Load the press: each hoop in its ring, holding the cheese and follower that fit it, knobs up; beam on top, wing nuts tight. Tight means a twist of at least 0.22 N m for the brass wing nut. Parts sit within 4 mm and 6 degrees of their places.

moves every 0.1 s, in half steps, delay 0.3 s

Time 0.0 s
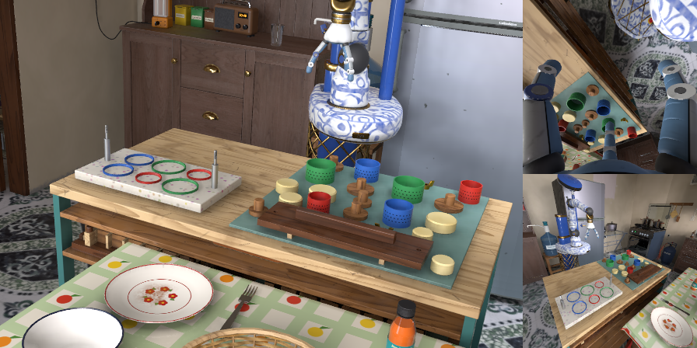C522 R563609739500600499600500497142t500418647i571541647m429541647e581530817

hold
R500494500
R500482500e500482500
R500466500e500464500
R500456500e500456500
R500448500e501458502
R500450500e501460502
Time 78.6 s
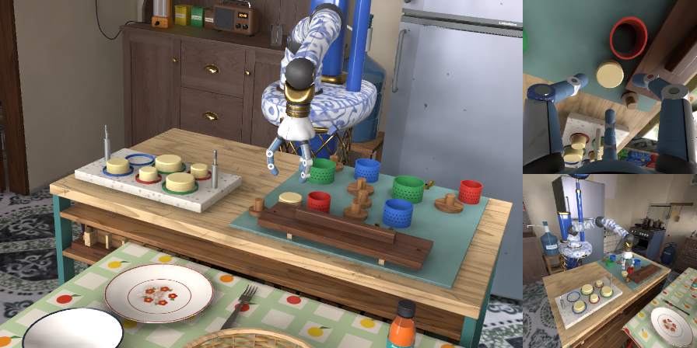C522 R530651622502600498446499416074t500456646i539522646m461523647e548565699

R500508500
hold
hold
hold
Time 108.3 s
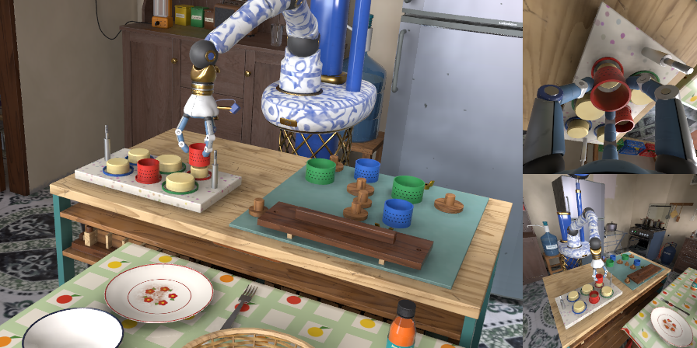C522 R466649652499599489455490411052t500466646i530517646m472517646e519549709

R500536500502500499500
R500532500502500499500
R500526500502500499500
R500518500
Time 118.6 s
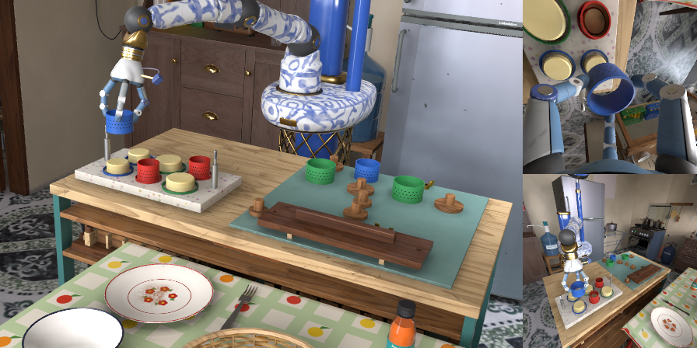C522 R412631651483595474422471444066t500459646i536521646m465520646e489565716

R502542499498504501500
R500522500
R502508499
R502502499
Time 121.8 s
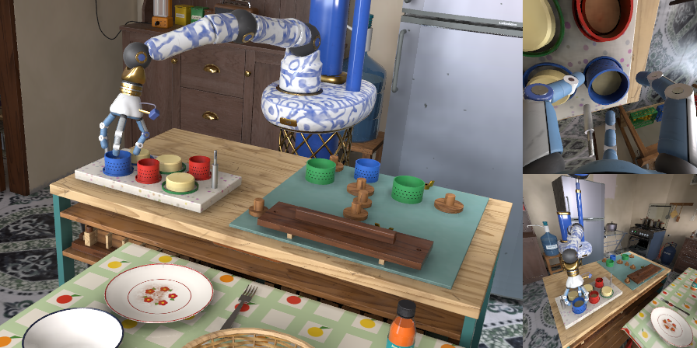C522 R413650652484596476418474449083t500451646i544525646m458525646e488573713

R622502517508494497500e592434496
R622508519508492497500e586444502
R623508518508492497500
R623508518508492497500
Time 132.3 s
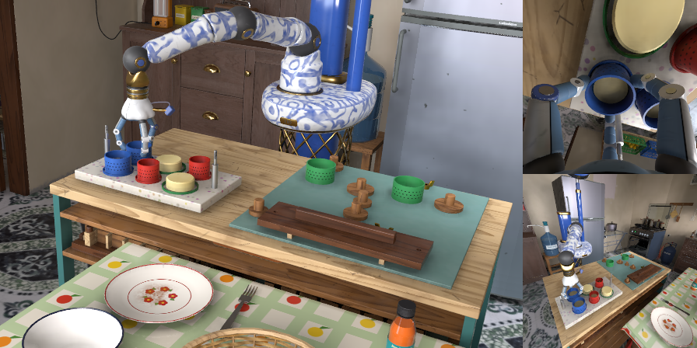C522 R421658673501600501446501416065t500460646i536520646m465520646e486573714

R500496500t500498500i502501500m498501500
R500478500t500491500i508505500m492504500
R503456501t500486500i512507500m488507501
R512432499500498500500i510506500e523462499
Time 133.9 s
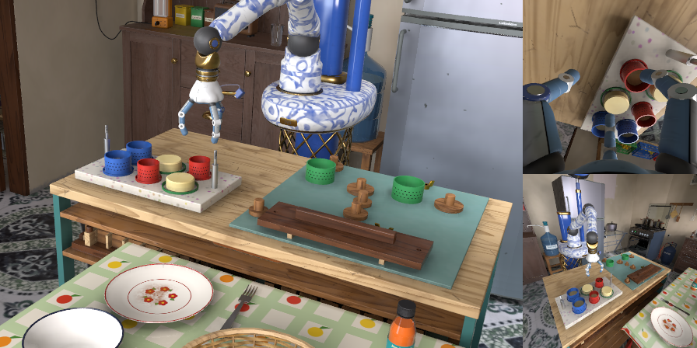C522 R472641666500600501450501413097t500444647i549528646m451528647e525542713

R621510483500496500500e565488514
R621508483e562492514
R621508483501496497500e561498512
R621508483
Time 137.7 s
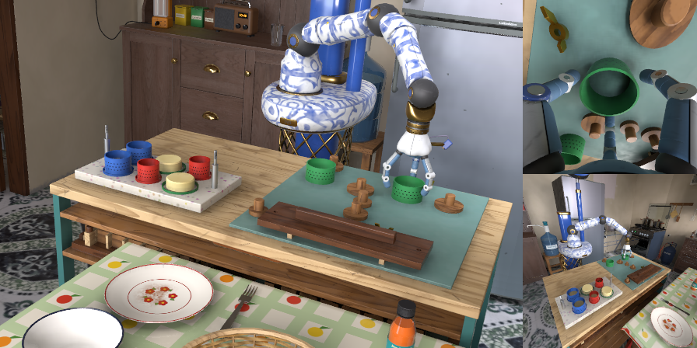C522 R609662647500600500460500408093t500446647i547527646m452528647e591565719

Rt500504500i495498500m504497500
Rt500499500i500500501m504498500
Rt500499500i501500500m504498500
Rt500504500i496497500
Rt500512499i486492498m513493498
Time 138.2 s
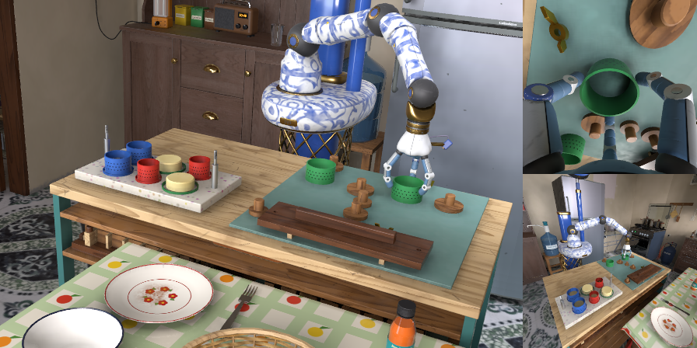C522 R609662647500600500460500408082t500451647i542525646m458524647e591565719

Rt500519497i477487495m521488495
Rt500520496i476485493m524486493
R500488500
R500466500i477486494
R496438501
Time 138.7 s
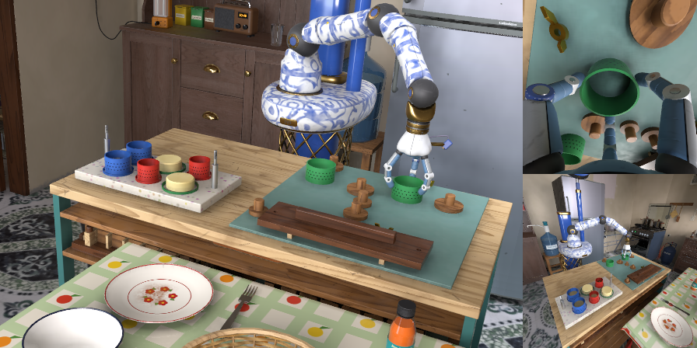C522 R609662647500600500460500408078t500452647i540524647m460523647e591565719

R487416502
R460416505
R419434509
R390458512e464442515
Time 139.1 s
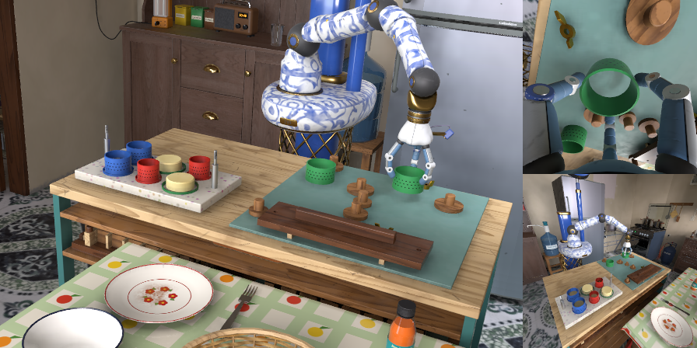C522 R609653647500600500460500408077t500452647i540524646m460523646e590561720

R376480513e462454508
R374494513
R371500512
R371500512
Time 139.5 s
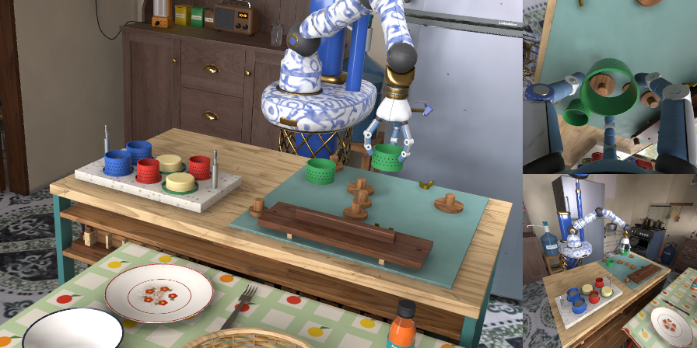C522 R590640649500600499460500408077t500452647i540524646m460523646e583548724

R371500512
R374500513
R374498513e452488486
R374498513e451494485
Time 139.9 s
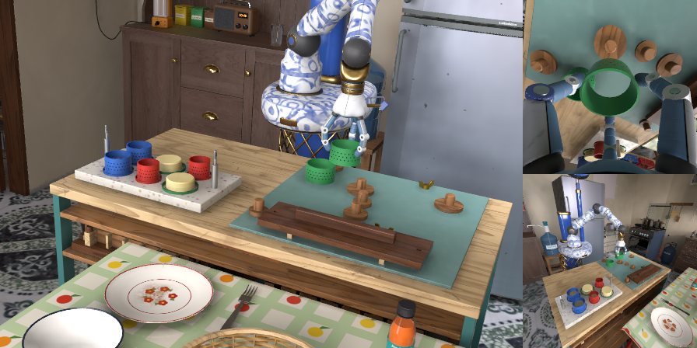C522 R561640652500600500460500408077t500453647i540524646m461523646e572540723

R374500513e446496484
R371500512e442500481
R371498512e439504481
R374500513e436508480
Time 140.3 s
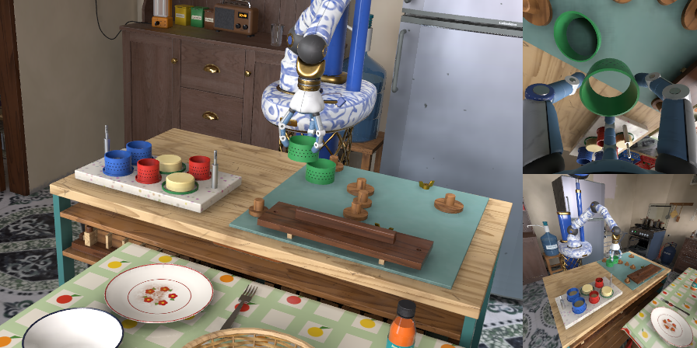C522 R533640654500600500460500408077t500453647i540524646m461523646e560536720

R374500513e434512481
R374498513e433516483
R374500513e430522482
R372500511e427526484
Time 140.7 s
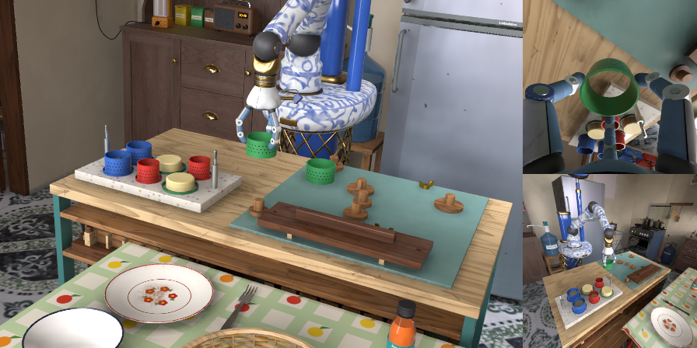C522 R504640657500600500460500408077t500453647i540524646m461523646e546537716

R374500513e423530486
R374500513e423536489
R380502511e422540492
R396508510e427540496
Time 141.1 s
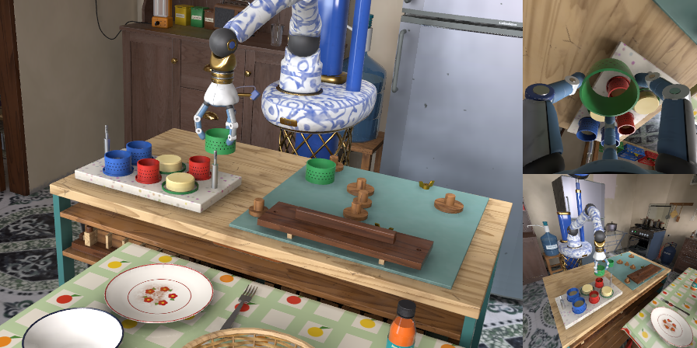C522 R476640659500600500460500408077t500453647i540524646m461523646e530542712

R412518509e437542496
R438526505e455538497
R466530503e473528496
R487524502
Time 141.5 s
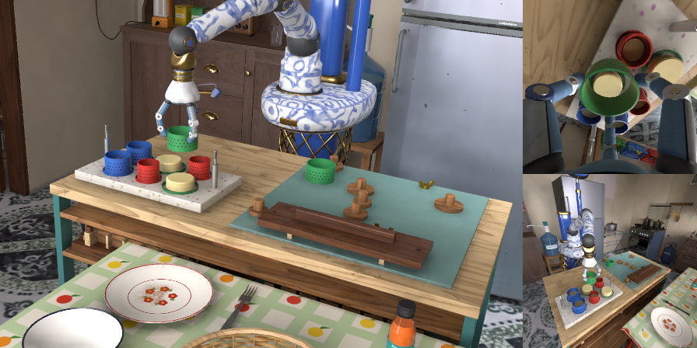C522 R451642662500600500460500408077t500453647i540524646m461523646e512551710

R496512501
R497504499
hold
hold
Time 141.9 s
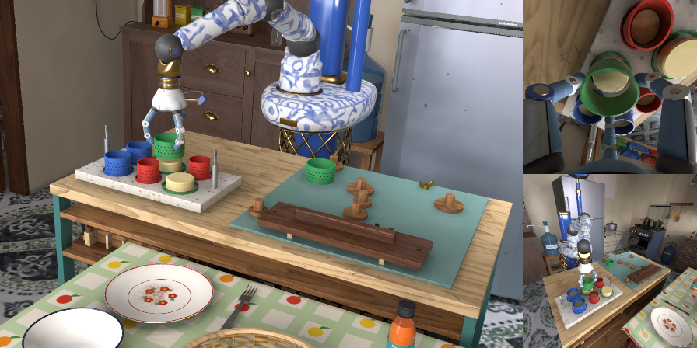C522 R444647662500600500460500408077t500453647i540524646m461523646e505558709

hold
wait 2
R499510498501500497500
R499522498501500494500
R497528499502500496500
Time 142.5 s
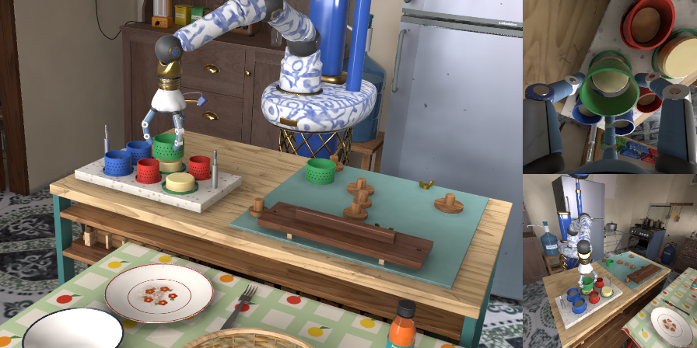C522 R444648662499600500460500408077t500453647i540524646m461523646e505558709

R499528498
R500530500
R501530502
R501526502
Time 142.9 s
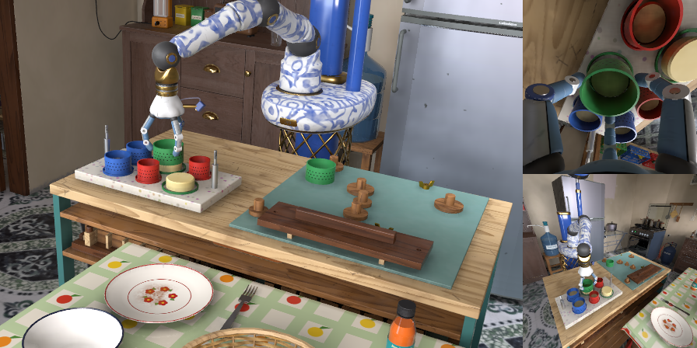C522 R443653662502600501460502408077t500453647i540524646m460523646e503562709

R500520500
R500520500i477486494m522488495
hold
R500514500
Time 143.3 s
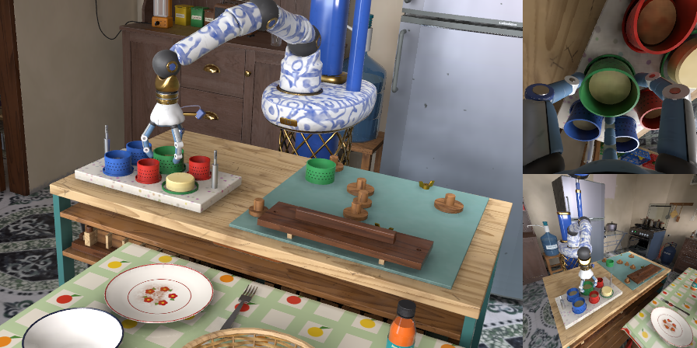C522 R444657662501600501460501408077t500452646i540524646m461522646e502564708

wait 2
R500508500t500510499i488493499m511494499
R500500500t500501500i500500501m500500501
R500500500500500500500t500499500i501500500m499500500
Rt500499500i501501500m499501500
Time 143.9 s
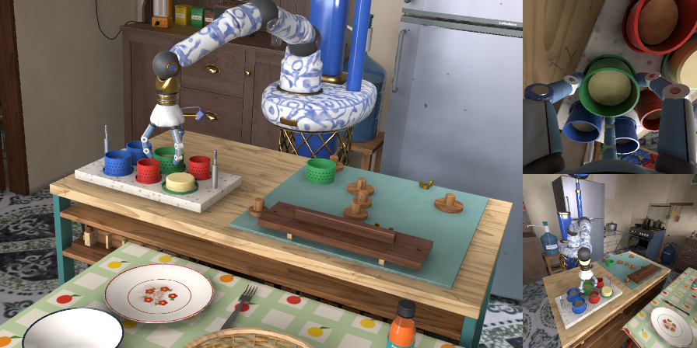C522 R444658662501600501460501409077t500452646i540523646m461522646e502565708

Rt500498500i501501500m499501500
R500496500t500497500i502501500m498501500
R500478500t500491500i508504500m491505500
R503456501t500494500i507504500m492505500
R514434503498496501500i505503500
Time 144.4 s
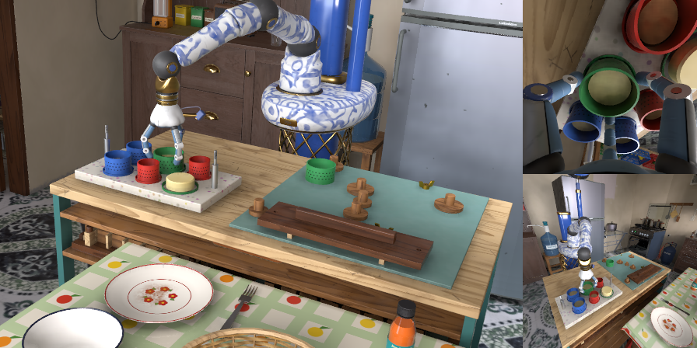C522 R443658662501600501460501409082t500449646i543524647m459524646e502564708

R531422503498490501500
R567436506497486502500t500501500e566430511
R600464510498484504500e588424516
R620490511498484504500e589430522
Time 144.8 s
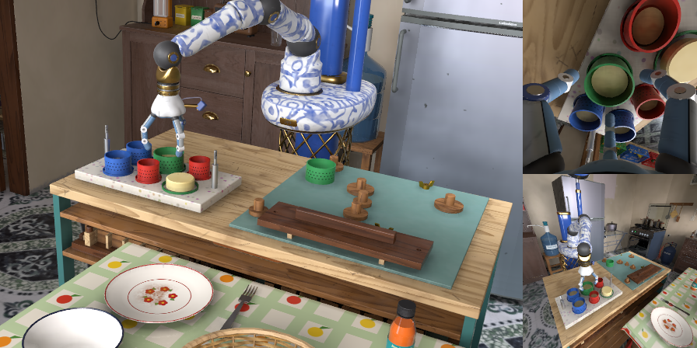C522 R445649662501600500461500408097t500443647i549528647m452528646e504558709

R625506510498484504500e583442524
R625512510498482504500e579454524
R625514510498482504500
R623514511498484504500
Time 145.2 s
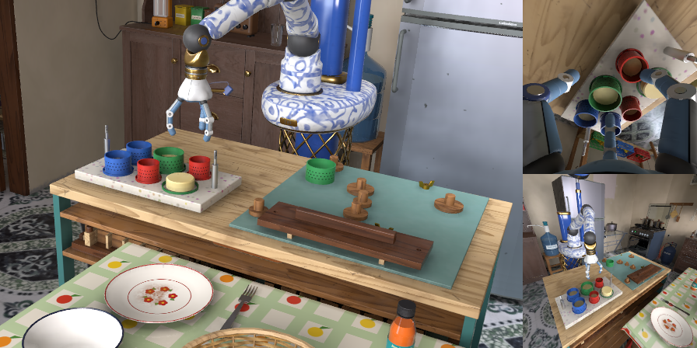C522 R464640664498600497472497404097t500443647i549528647m451529646e521542713

R623514511498484504500
R623514511498484504500
R625512510498484504500
R622512509498482504500
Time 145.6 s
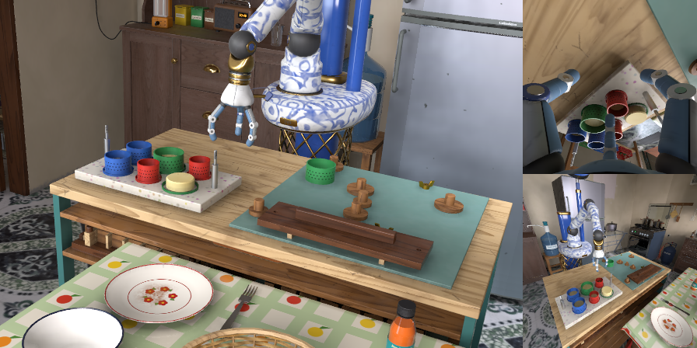C522 R492643666495600494485493401097t500443647i549528647m451529646e538533720

R619514509499482506500e567496525
R617514508499484506500e569500524
R610514510498486504500e561502522
R593514510499488503500
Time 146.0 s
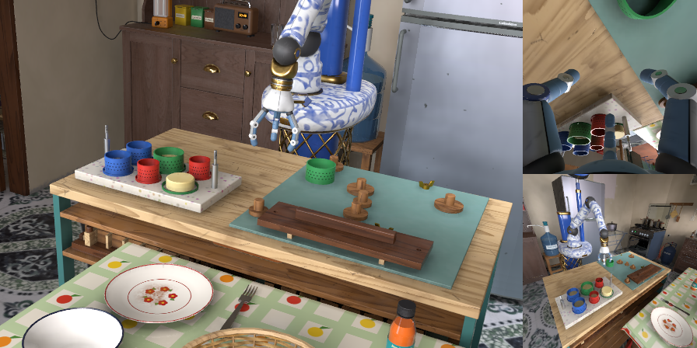C522 R519646668492599491498491400097t500443647i549528647m451529646e551528727

R574516506499490503500
R551520504
R531520503500496500500
R514512500
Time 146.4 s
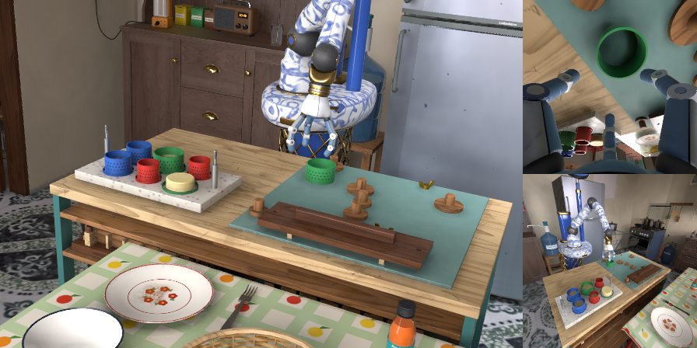C522 R543649671489599489509489401097t500443647i549528647m451529646e565529732

R506504501
R503502501
hold
hold
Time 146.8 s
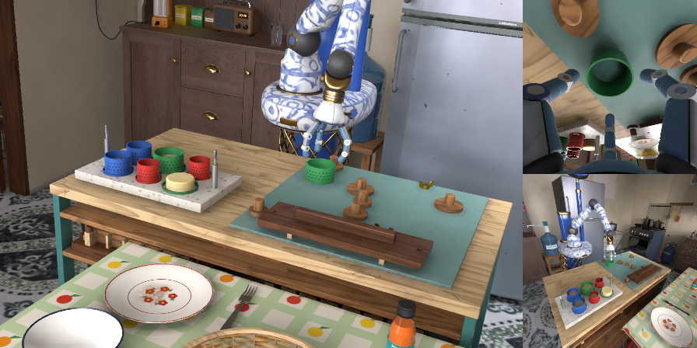C522 R551653671489599488513489401097t500443647i549528647m451529646e570531732

hold
R498520501
R497540499
R499542498
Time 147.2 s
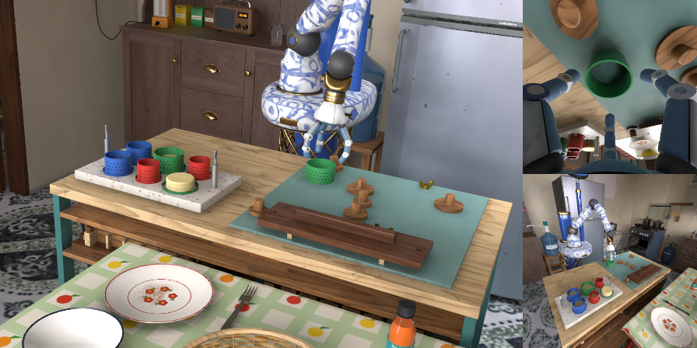C522 R552653671489599488513489401097t500443647i549528647m451529646e570531732

R500534500
R500518500
R500506500
hold
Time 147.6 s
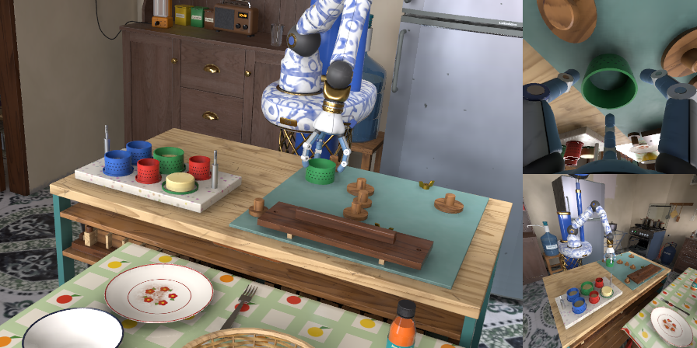C522 R551661671489599488513490401097t500443647i549528647m451529646e570534727

hold
Rt500503500i498499500m503498500
Rt500505500i496498500m505497500
hold
Ri496498500m505497500
Rt500502500i496498500m505497500
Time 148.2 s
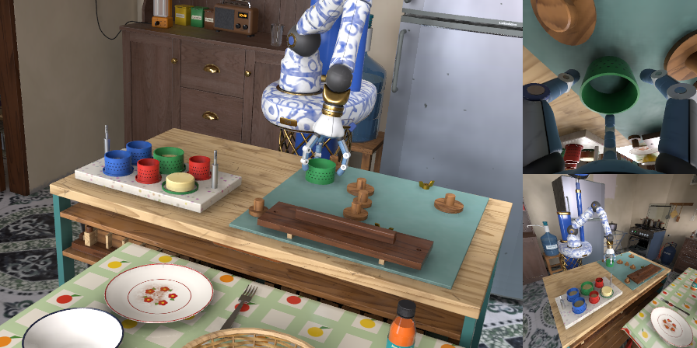C522 R551663671489599488513489401095t500445647i549528647m452528646e570536726

Rt500504500i496498500
Rt500504500i496498500m504497500
Rt500505500i496498500m504497500
Rt500501500i499499500m501499500
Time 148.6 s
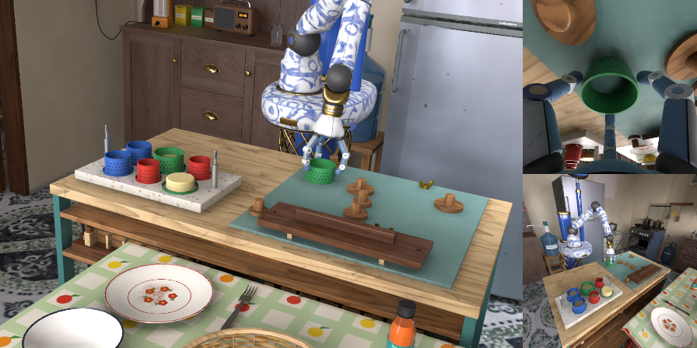C522 R551663671489599488513489401085t500449647i544525647m458525646e570536726

Rt500507499i491494499m509495499
Rt500514498i482489497m518490497
Rt500520497i476486494m524486494
R500496500
R497476499
R493454497
R480436492
R459424482
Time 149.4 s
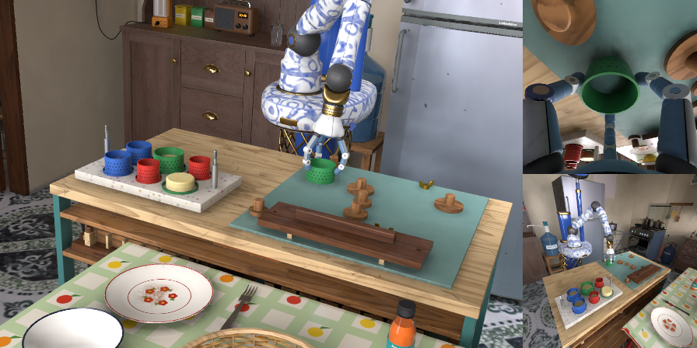C522 R551662671489599488513490401078t500452647i541524647m461523646e570535726

R429428470
R404442461e456490491
R391456453e454502475
R387462451e450510469
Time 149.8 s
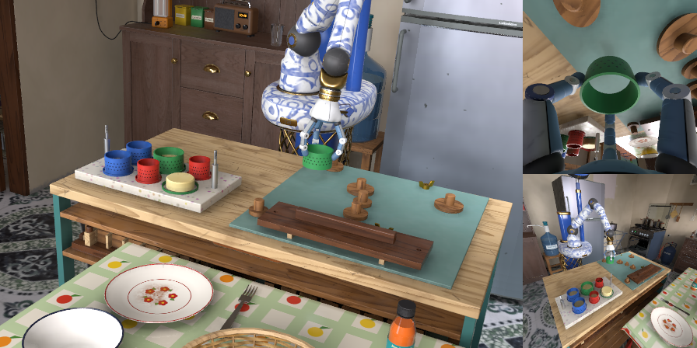C522 R547649669489599488513489401078t500452647i541524647m461523646e566529732

R387466451
R388466452
R388466452498502501500
R386466452
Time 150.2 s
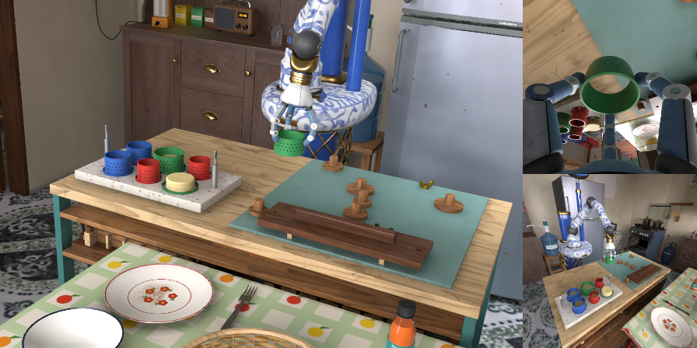C522 R524638659489599488513490401078t500452647i541524647m461523646e555528727

R386466452
R388466452
R388466452
R387470451
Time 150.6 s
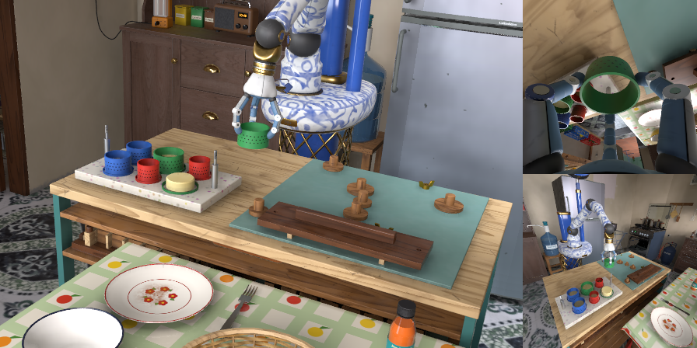C522 R499631648489599488512490401078t500452647i541524647m461523646e542534719

R386482449
R393504452
R423548468
R459586482
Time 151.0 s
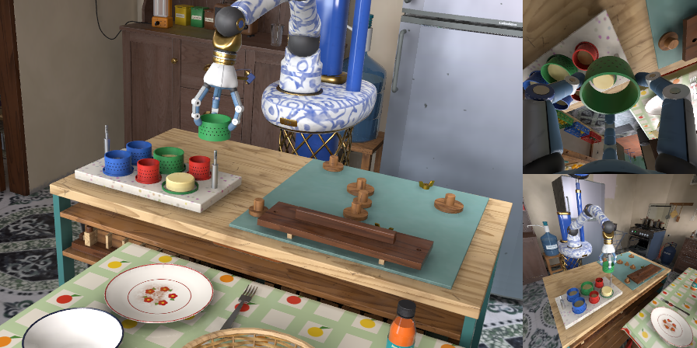C522 R474623638489599489512490401078t500453647i541524647m461523646e525545711

R485590488
R498580494e507530486
R502560499
R502540499
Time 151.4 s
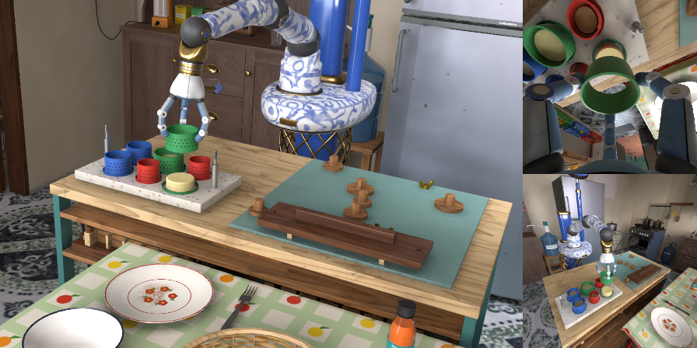C522 R456633631489599489512490401078t500453647i541524647m461523646e509564705

R500522500
R500508500
hold
hold
